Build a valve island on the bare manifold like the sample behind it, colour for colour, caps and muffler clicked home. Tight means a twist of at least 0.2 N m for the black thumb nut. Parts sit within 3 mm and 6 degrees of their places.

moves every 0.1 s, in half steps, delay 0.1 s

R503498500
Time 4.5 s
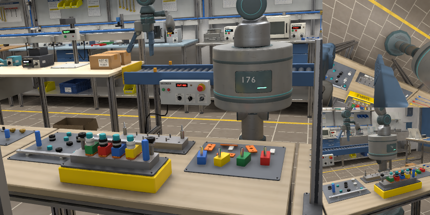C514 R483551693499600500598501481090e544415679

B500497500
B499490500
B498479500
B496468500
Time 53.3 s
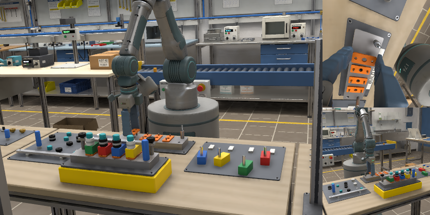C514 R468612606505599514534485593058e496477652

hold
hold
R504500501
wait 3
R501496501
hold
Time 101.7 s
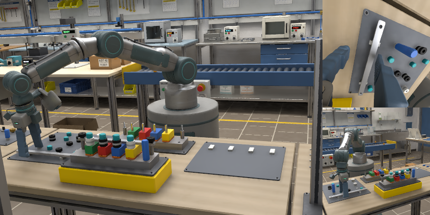C514 R379615583507598519535479591062e446529630

hold
hold
hold
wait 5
R503510506500498500500
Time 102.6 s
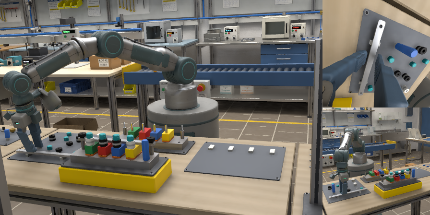C514 R379615583507598519535479591025e446529630

R503522508
R502524507
R501518501
hold
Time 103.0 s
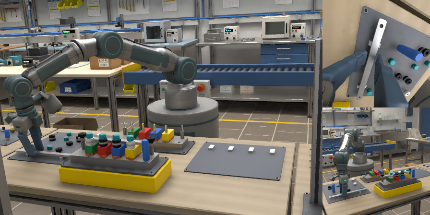C514 R379620583507598519534479592025e445531629

R504500501
R503496503
hold
R501498501500500500483
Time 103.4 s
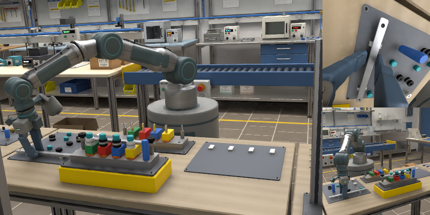C514 R379621583507598519534479592025e445531629

hold
hold
hold
hold
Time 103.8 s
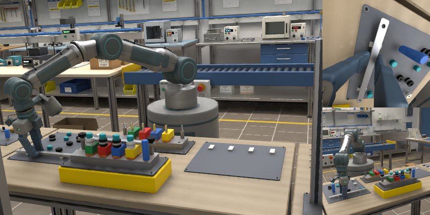C514 R379621583508598520534479592017e445531629

hold
R503492503
R503472503
R507448501500502500500
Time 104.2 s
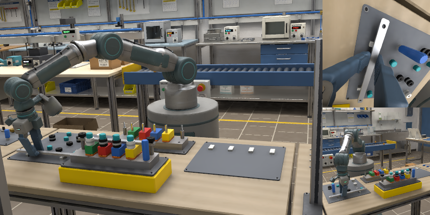C514 R379619583507598520534479592017e445530630

R519422503500508500500
R533408503500518500500
R553414505500540500500
R570432507500558500500
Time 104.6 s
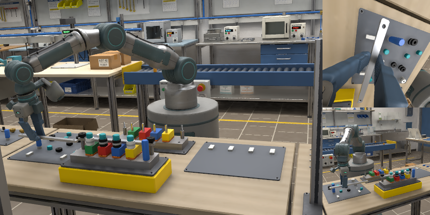C514 R386602584510598518548479585017e450519632

R585454508501570499500
R595468506500576497500
R601484506500580497500
R604492506499580499500
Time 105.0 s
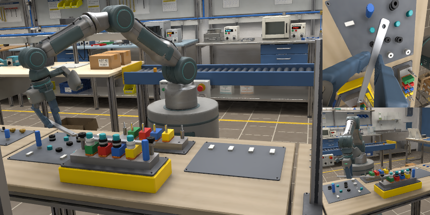C514 R405596585518598511586479547017e460502638

R604496506499580499500
R601496506499580499500
R601496506500580497500
R599496507500580497500
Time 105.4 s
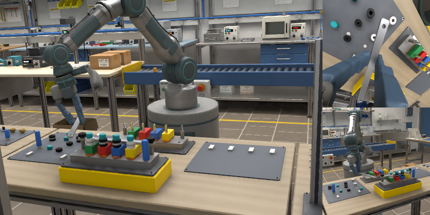C514 R426596586522598498597478491017e473489646

R599496507499580499500
R598494506499580499500
R598494506500580500500
R597496507500580500500
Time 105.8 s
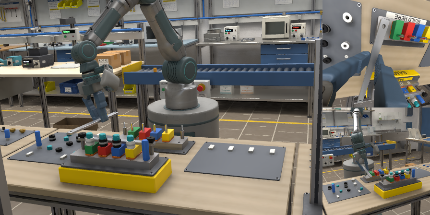C514 R447595587517597486575478437017e487478655

R597496507497580500500
R597496507497578500500
R597496507500578500500
R594496507500578500500
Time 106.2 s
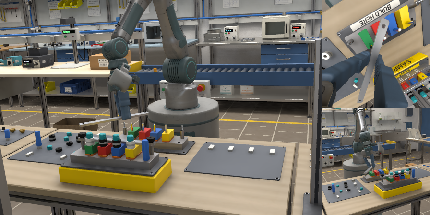C514 R467595588506597478527477407017e502472664

R588496508499574499500
R585496508499570499500
R580504508499558499500
R577518508500544500500
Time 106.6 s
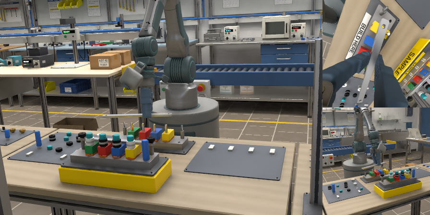C514 R485596590495597477479476405017e511469671

R558528507500528500500
R531534504
R510526504500504497500
hold
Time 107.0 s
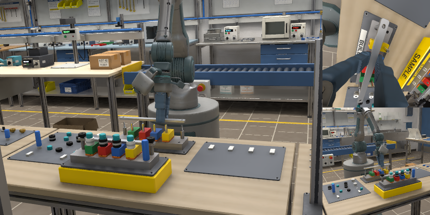C514 R494603590492597478467476409017e513470667

hold
hold
hold
R500498500
hold
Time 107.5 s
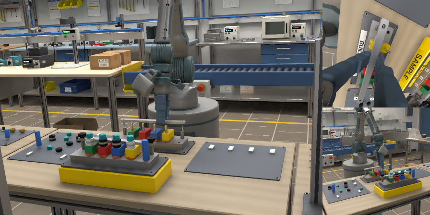C514 R493603590492597478466477409017e512470667

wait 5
R499498501
hold
hold
R500498503
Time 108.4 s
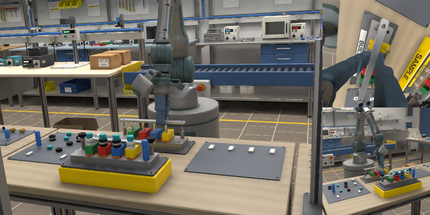C514 R493603590492597478466477409017e512470667

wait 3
R500498503499500501500
R500498503496502502500
R501500501494502500500
R501506501
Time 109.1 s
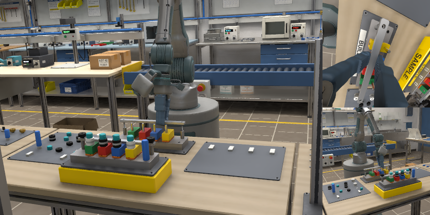C514 R493603590492597476466474410017e512470668

R500508503
R500510503
R500508503
R501508501
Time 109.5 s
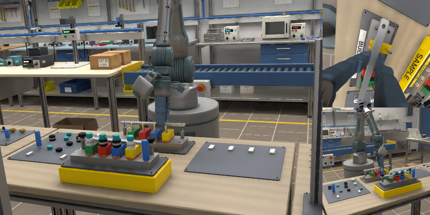C514 R493606590492597475465474410017e512470666

R501508501
R500510503
R499510501
R499506501
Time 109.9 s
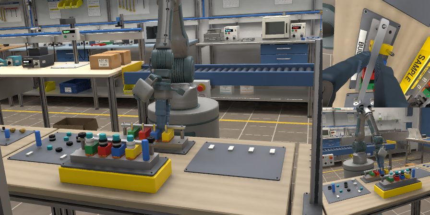C514 R493608590492597475465474410017e511471663

R501502501
hold
hold
R500502503500500500514
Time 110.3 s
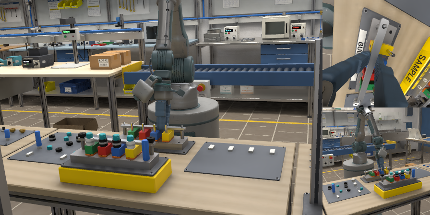C514 R493609590492596475466474410017e511471663

hold
hold
hold
R500500503
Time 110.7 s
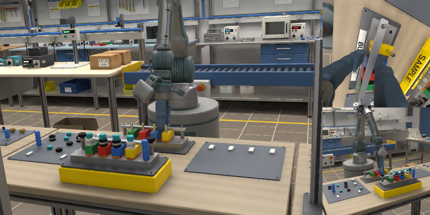C514 R493609590491596475466473410031e511471663

R499480501
R497456500
R492426500500498500500
R482408502500492500500
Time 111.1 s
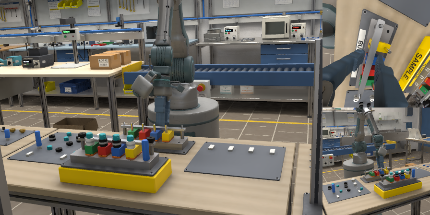C514 R492600590492596475466474410031e513469670

R466410507501474499500
R448426509503456500500
R430450511503442500500
R416470515503432500500
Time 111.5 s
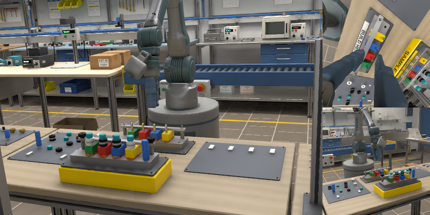C514 R482584592499597475493475403031e513468679

R405488518504424501500
R398500520504420501500
R393510521503418503500
R392512523503416503500
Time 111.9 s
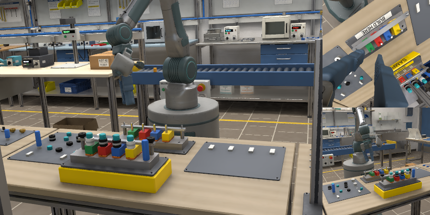C514 R460584595512597481548477415031e502470671

R393512524503416503500
R392512523502418504500
R392514523502418504500
R393514521502416507500
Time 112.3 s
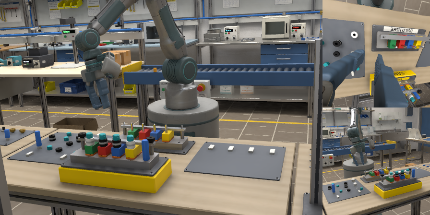C514 R436587600519598491588479458031e486477661

R396522521500416506500
R400532520500418506500
R410550518500422506500
R427566514500428506500
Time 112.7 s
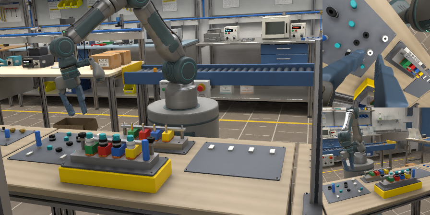C514 R415594604518598502597482516031e470486654

R448580509499446504500
R469586507499470504500
R485574505500488503500
R496552502500496503500
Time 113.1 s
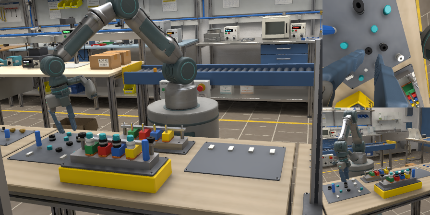C514 R406612606515599506590483541031e461495648

R500528500
R504510501
hold
hold
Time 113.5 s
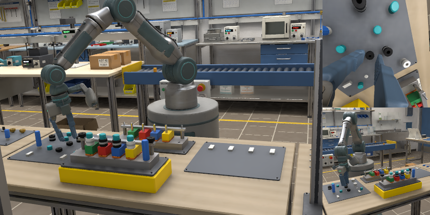C514 R406616606514599506590484541031e459497647

hold
hold
hold
R503496500
hold
R504496501
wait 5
R500512500
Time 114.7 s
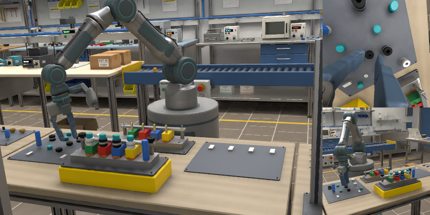C514 R406616606514599506590484541031e460497647

R499526499
R497530500
R499522501
R501510501
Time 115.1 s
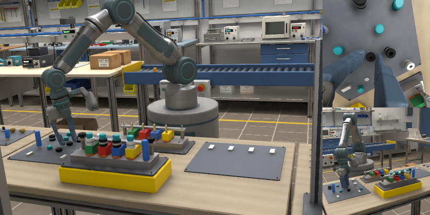C514 R406621605514599507590484541031e457500646

hold
hold
hold
R503498503500500500485
hold
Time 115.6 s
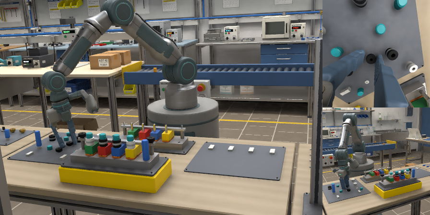C514 R406622605514599506590484541031e457500646

hold
hold
hold
hold
R501494501
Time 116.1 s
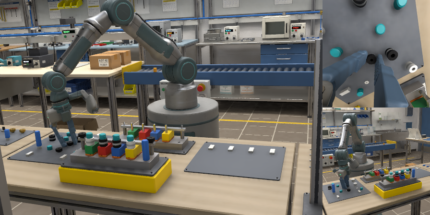C514 R406622605514599507590484541024e457500646

R503476500
R507454501500496500500
R526436505500476500500
R546432507500454500500
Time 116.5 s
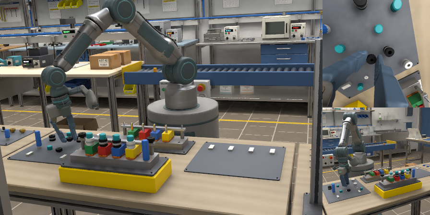C514 R408614606514599507587484548024e461496648

R564444507500436500500
R575462510501428499500
R580476511503426497500
R583480511503426497500
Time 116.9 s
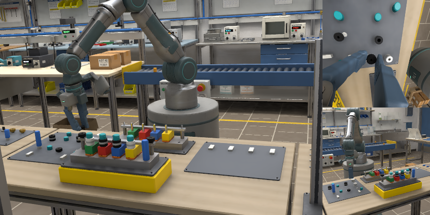C514 R423606607509599514552484584024e474486650

R583482511501424499500
R583480511500424500500
R582480508501426499500
R582482508503428500500
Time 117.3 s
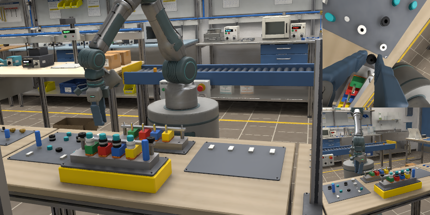C514 R440602609500599517499483599024e488478654

R577484508503434500500
R571486508501444499500
R551496506500466497500
R530508503499486499500
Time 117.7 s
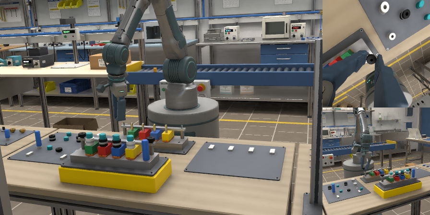C514 R454600610492598516461482590024e498474659

R513510501
R504504501500500500500
hold
hold
hold
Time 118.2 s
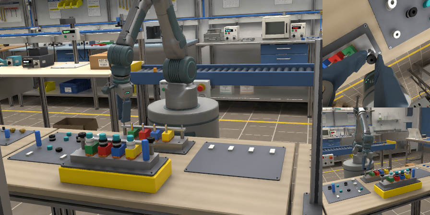C514 R456602610493598516459482590024e498474659

R501496501
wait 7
R501500501503500500500
R501502501
R503506500
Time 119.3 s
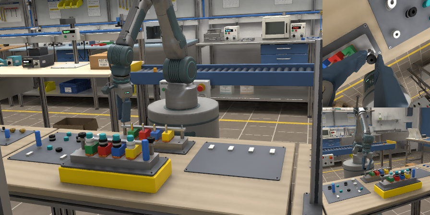C514 R456602610493598517459481589024e498474658

R503508503
R503510503
R501510501
R501510501
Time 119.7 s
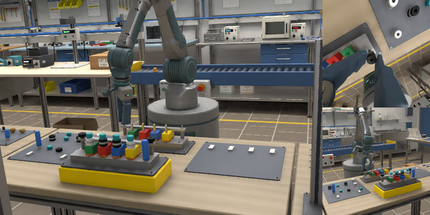C514 R456605610493598517459481589024e497475657

R501506501
R501498501
hold
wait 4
R504498501500518500500
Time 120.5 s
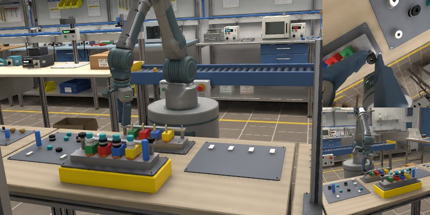C514 R456605610493598517459481589024e497475657

R507500504500542500500
R511500502500574500500
R514500502500600500500
R515500498500612500500
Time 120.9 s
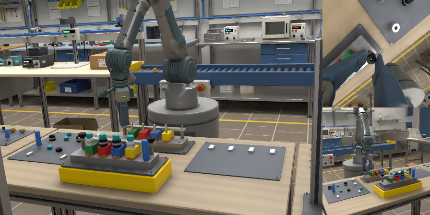C514 R457605611500598519497481598024e494476656

R515500495501614501500
R514500494500614503500
R511500491500616500500
R509500490500616500500
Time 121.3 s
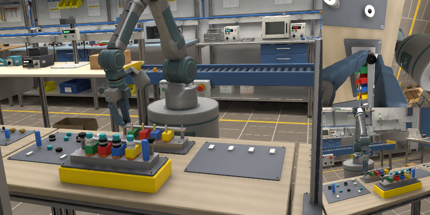C514 R460605609514598513571481567024e492476657

R508500488499614501500
R504500487500614500500
R501500487500614500500
R498500487499614501490
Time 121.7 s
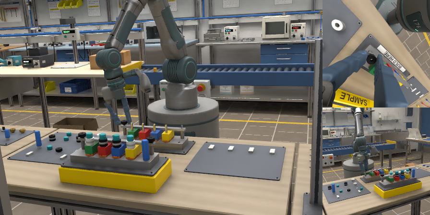C514 R461605607519598498598481491024e492475660

R497500489499614501500
R493500490501614501500
R493500493501614501500
R490500496499612501500
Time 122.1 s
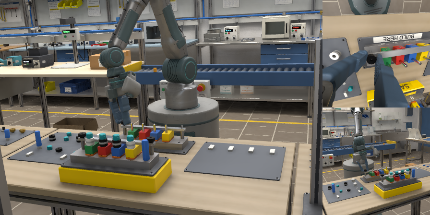C514 R459605604511598485558481420024e495473664

R490500499499608501500
R492500500501602501500
R492500503500598500500
R492500503499594501500
